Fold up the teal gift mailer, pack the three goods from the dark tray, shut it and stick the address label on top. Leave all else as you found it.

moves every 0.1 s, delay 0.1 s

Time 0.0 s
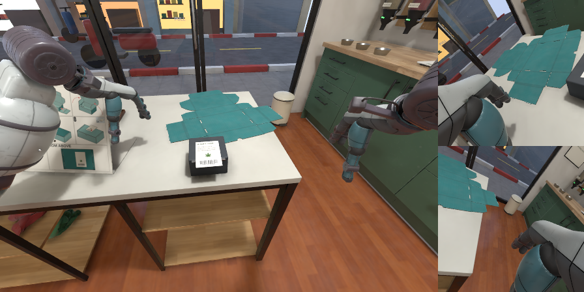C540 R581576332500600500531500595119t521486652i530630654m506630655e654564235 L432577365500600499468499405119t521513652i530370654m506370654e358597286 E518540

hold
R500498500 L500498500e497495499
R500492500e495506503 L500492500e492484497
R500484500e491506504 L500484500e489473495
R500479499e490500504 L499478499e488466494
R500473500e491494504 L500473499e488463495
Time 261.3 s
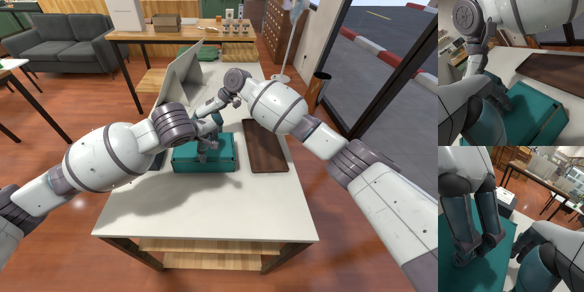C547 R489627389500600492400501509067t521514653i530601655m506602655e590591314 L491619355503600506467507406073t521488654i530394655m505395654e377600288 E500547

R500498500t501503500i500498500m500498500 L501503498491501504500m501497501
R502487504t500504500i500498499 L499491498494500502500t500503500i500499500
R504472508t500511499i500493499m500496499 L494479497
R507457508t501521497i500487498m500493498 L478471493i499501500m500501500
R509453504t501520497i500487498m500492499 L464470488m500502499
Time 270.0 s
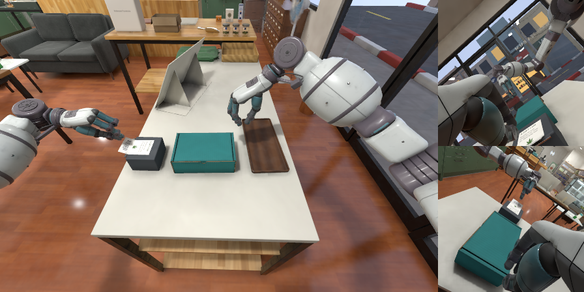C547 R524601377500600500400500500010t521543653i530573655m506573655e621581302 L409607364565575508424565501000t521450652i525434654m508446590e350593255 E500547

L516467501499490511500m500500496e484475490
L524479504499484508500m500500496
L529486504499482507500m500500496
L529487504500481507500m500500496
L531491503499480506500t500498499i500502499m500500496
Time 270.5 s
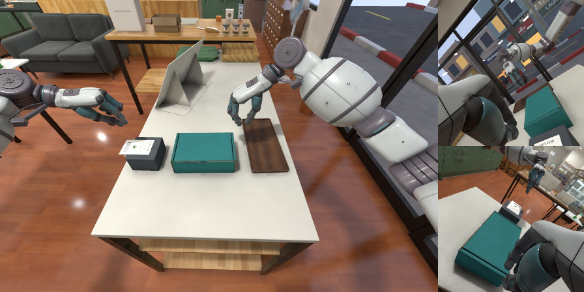C547 R524601377500600500400500500010t521543653i530573655m506573655e621581302 L419594366547587518415550482000t522450653i525434654m508446583e342580251 E500547

L532495503499480503500t500499500i500501500m500499498
L532497503500479502500m500499501
L532498503500479501500m500500503e493482495
L532498502500480501500i500503499m500500503
L531499502500481501500t500498499m500500502
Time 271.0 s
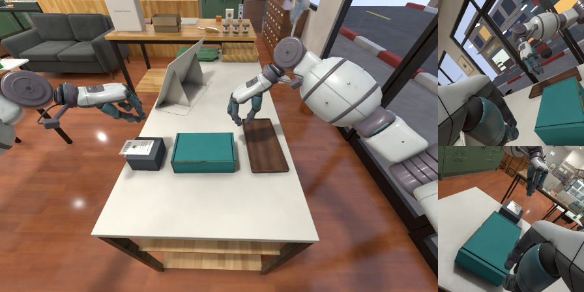C547 R524601377500600500400500500010t521543653i530573655m506573655e621581302 L434592368532590529424543451000t521451653i525433655m509445583e337571247 E500547

L531499502500481502500m500500502
L532499503500480502500
L533500501501480500500
L535502499503479499500
L535504497504479499500
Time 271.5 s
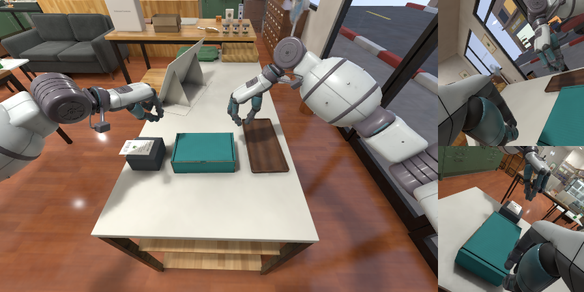C547 R524601377500600500400500500010t521543653i530573655m506573655e621581302 L448591369520591536441540430000t521451653i525434655m508445585e341575254 E500547

L536504497504479499500
L536503497504479499500
L537504496504479499500
L536505495505480499500
L535507494506481499500
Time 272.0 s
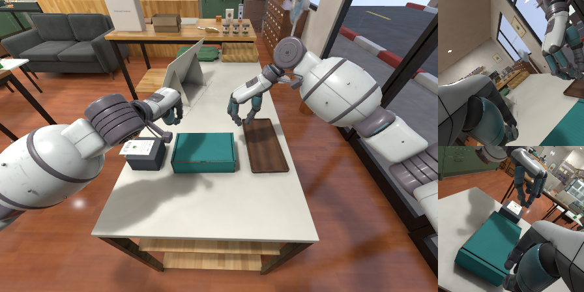C547 R524601377500600500400500500010t521543653i530573655m506573655e621581302 L468593367506588547474547416000t521451653i525434655m508445585e360599268 E500547

R498500500 L534509490509482499500
R494500500 L532511487513483499500e550541509
R480501500 L529513486515486500500e540536499
R464502500 L524513488517490500500e531531491
R453502501 L518514490518494500500e517525483
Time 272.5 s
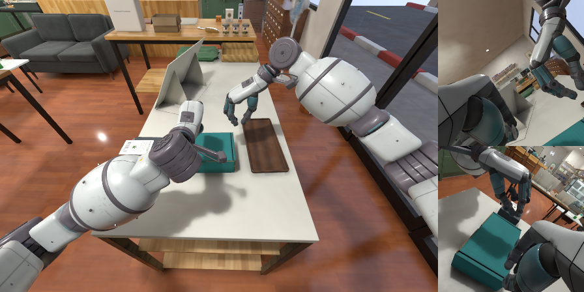C547 R518602377500600500400500500010t521543653i530573655m506573655e618582303 L483597363493577564498564423000t521451653i525434655m508445585e384619275 E500547

R450504501500499500500 L512515491519497500500e505519477
R451503501 L510514493521499501500e499514475
R453503500 L510514493521500501500e498513476
R466502500 L509515494520500501500e499512479
R482501500 L508516496518500501500e500509483
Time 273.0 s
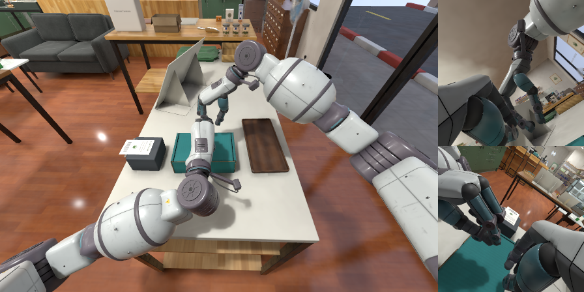C547 R496603378500600500400500499010t521543653i530573655m506573655e603583313 L489601359491553584501585447000t521451653i525434655m508445585e389629265 E500547

R494500501 L505512498512500501500e500505489
hold
L501502500501500500500
hold
R501500500 L500501500
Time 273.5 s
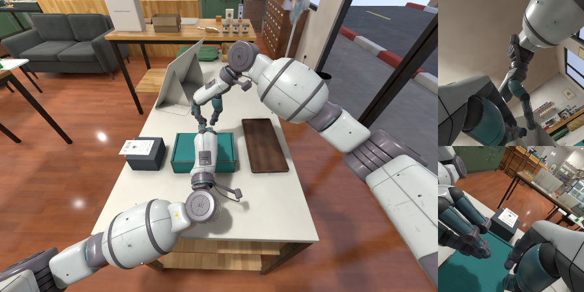C547 R491603378500600500400500499010t521543653i530573655m506574655e599583314 L491604359490537592500593463000t521451653i525434655m508445585e389631261 E500547

R512500501 L496497501493500500500i500501500m500500501
R526499502 L493492502485500500500t501500500i500499500m500500504
R536497503 L491487502481500500500t500503500i499496500m500500507e498491515
R536497502 L492487502480500500500t500502500m500500506e499490519
R524498502 L491488503479500499500t500504500i499495500e501489521
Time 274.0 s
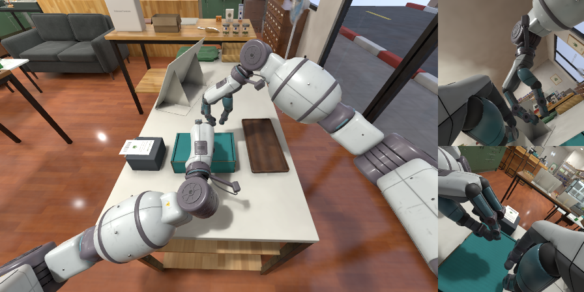C547 R500603379500600500400500499010t521543653i530573655m506574655e605583311 L488602359490552585500585448000t521452653i525433655m508446589e388630263 E500547

R509500501 L489489503479500499500i499497501e503489522
L484489505481504501500t500504500i499496500e490482518
R499500500 L478490508483509501500t500502501i500498500e473473511
L472489511484512501500t500503501i500497500e460464506
L471490511485513501500i500499500e456460501
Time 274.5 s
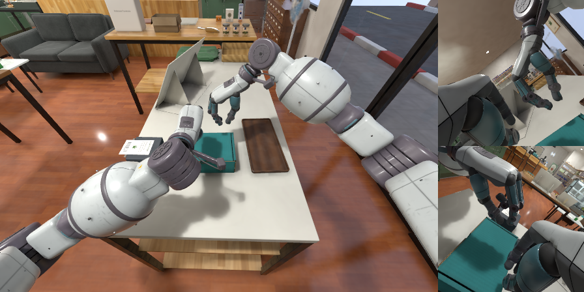C547 R506602379500600500400500499010t521543653i530573655m506574655e609583309 L480598361495579561494560421001t521457653i524426655m508446593e384621272 E500547

R500500500 L469493509488516501500t500503500i499498500e450458489
L467496508492518501500t500500499i499500500e445456477
L465498506495520501500t500502500i499497500
L465497506496520501500t500501500i500499500
L465498506496520501500t500503500i499497500
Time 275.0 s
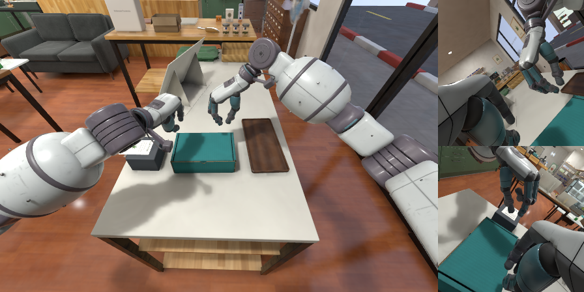C547 R506602379500600500400500499010t521543653i530573655m506574655e609583309 L464595365507588547467546418004t521460653i524424655m508446593e359599266 E500547

L465499507496521501500t500501500i500499500
L465500506497521500500t501503500i500497500
L466501505497520499500t500501500i500499500
L467503503498518498500t500503500i499497500
L467504502500517498500e486475480
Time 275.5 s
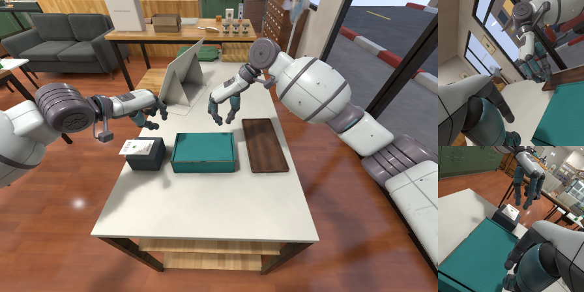C547 R506602379500600500400500499010t521543653i530573655m506574655e609583309 L449595366519591537441541431009t521462653i524421655m508446593e340574252 E500547

L468506500501517497500t500502500i500498500e492492481
L468507500501517496500i500499500e498508485
L467508500501517496500t500501500i500499500e501515489
L466508500502519497500i500499500
L465508499502520497500t500501500
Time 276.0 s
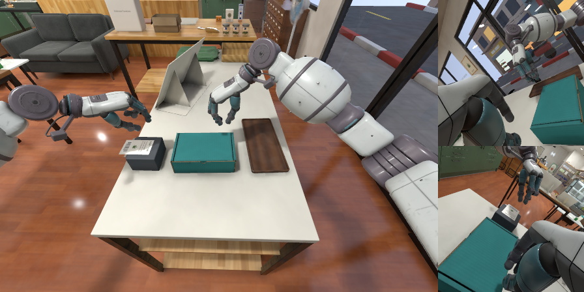C547 R506602379500600500400500499010t521543653i530573655m506574655e609583309 L432597366535588530424546455012t521465653i523419655m509446593e336571244 E500547

L463511499501520496500t500502500i499498500
L460515500501519494500
L457519500501517491500
L454524500501516489500i500499500e515525513
L453527500500516488500e517524520
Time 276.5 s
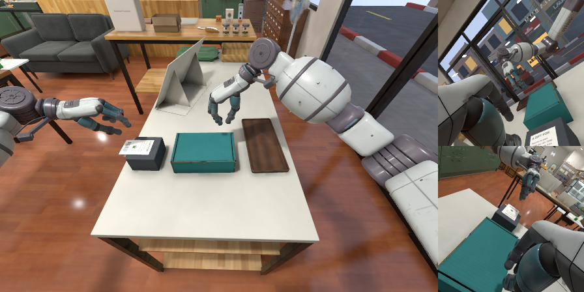C547 R506602379500600500400500499010t521543653i530573655m506574655e609583309 L412602365554582520420557483015t521467653i523417655m509446593e340582245 E500547

L455527500500516488500e520523527
L466529500500513487500e522524527
L480528500500510486500
L498530499499506486500
L511529499499502487500
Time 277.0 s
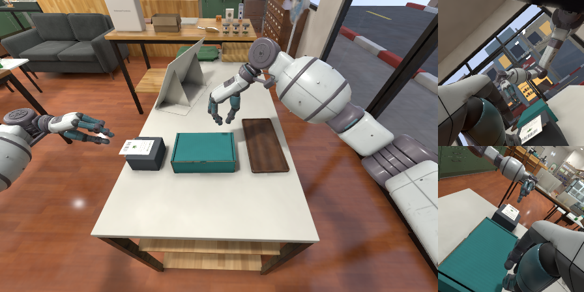C547 R506602379500600500400500499010t521543653i530573655m506574655e609582309 L396614364576564508436577502015t521467653i523417655m509446593e351594256 E500547

L517526499498501490500
L516520500499501493500
L510511500
hold
L500501500
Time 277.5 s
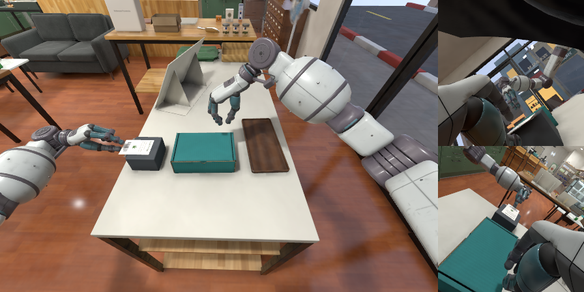C547 R506602379500600500400500499010t521543653i530573655m506574655e609582309 L403623364585553506447585502015t521467653i523417655m509446593e359605258 E500547

L500501500
hold
hold
L506501500t500499500i500501500
L512501499t500498500i500503500e507511497
L516501499i500503499
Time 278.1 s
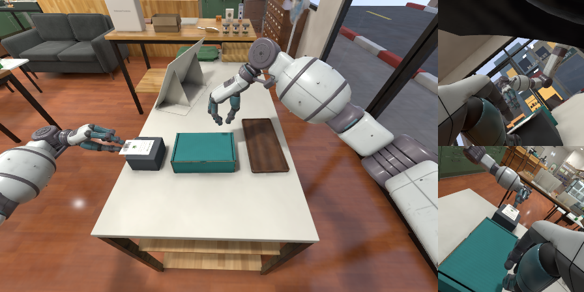C547 R506602379500600500400500499010t521543653i530573655m506574655e609582309 L404623364585553506447585502015t521467653i523417655m509446593e359605258 E500547

L515501500t501494499i501506499m500500497
Lt500498500i500503500m500500501
Li500500501m500500501
L499499500t500496499i500503499m500500499
L498499500t500499500i500502500m500500501
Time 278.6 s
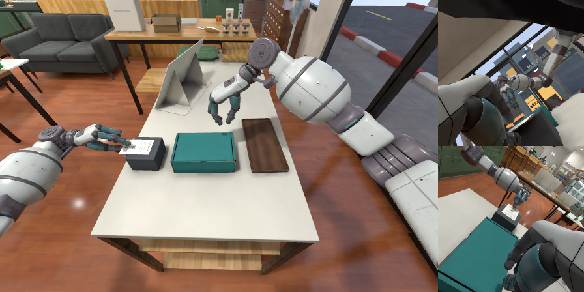C547 R506602379500600500400500499010t521543653i530573655m506574655e609582309 L409623364584553506447585502009t521463653i523422655m509446593e361609257 E500547

L498499500t500497500i501504500m500500501
L499499500t500498501m500500501
L499499500t500497500i501504500
L499499500t500496500i500504500
L498499500t500496500i500504500
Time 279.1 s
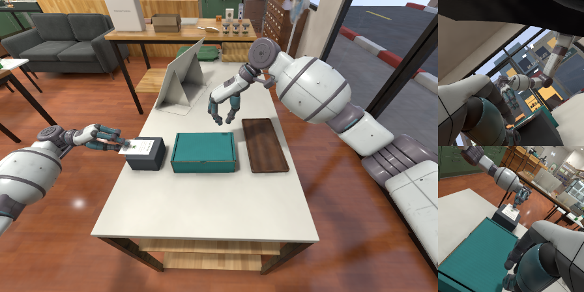C547 R506602379500600500400500499010t521543653i530573655m506574655e609582309 L409623364585553506447585502002t522459653i524426655m509446593e361608258 E500547

L498498500t500496500i500504500
L499499500t500496500i501504500
Lt500496500i501505500
Lt499496500
Lt500498500i500501500
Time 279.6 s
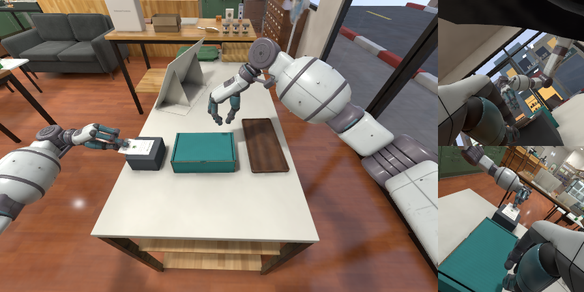C547 R506602379500600500400500499010t521543653i530573655m506574655e609582309 L408622364585553506447585502000t522453653i525432655m509446593e361608258 E500547

Lt500497499i500503499m500500499
Lt501494498i501507498m500500496
Li501507497
Lt500493498i501508497m500500496
L500499500m500500496
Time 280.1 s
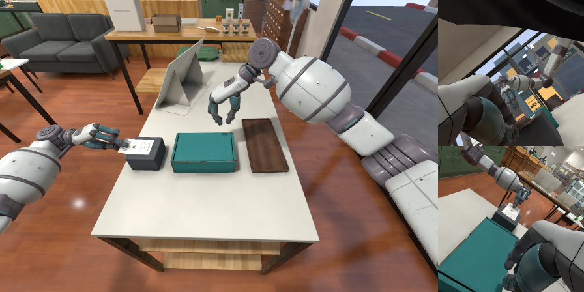C547 R506602379500600500400500499010t521543653i530573655m506574655e609582310 L408622364585553506447585502000t522452653i525434655m509445590e361608258 E500547

L501494500m500500496
L502487500m500500496
L502479500500499502500
L502474500500499504500m500500496
L501468499500500506500e486482498
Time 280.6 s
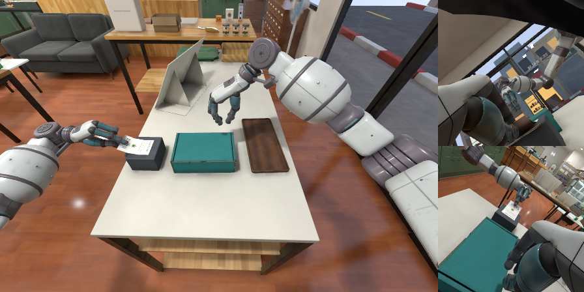C547 R506602379500600500400500499010t521543653i530573655m506574655e609582309 L409618364584554506446584502000t522451653i525434655m509445584e360607257 E500547

L501465499500500507500t501495498i501507498m500500496e484478499
L499466500501500507500
L499473500500500506500m500499498
L500485500500500503500
L500494500
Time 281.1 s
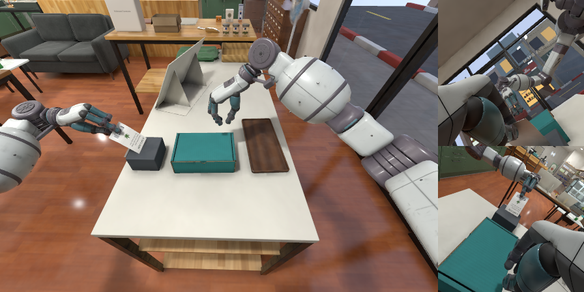C547 R506602379500600500400500499010t521543653i530573655m506574655e608583310 L409602364577564506436577502000t521451653i525435655m509445579e353598257 E500547

hold
hold
L509489501500497502500
L518478502499494505500
L524477502499490509500e484482487
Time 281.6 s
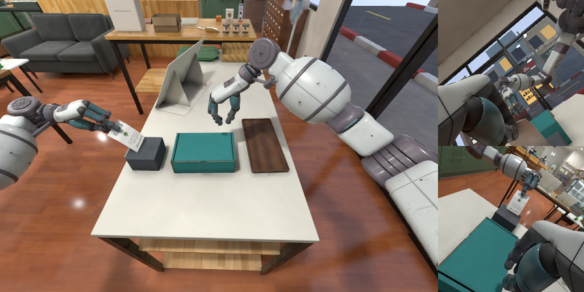C547 R506602379500600500400500499010t521543653i530573655m506574655e609582309 L410599364576565507435576501000t521451653i525435655m509444579e352597256 E500547

L525484501499487512500
L525488501499485513500
L525489502499484512500
L526491502499483510500
L527494502498481508500
